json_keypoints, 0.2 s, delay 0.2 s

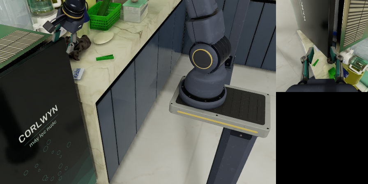R 598 -20 1054, 50 -4 -87, 86 -6 50, 51. Camera 66 569 1440, 31 -71 -63, -92 -39 -1
{"arm": {"points": [538.0, -15.9, 1157.5, 567.2, -17.9, 1035.9, 628.6, -22.6, 1071.4]}}

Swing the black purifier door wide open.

{"arm": {"points": [516.3, -10.2, 1158.6, 542.0, -12.9, 1036.4, 602.9, -21.4, 1069.3]}}
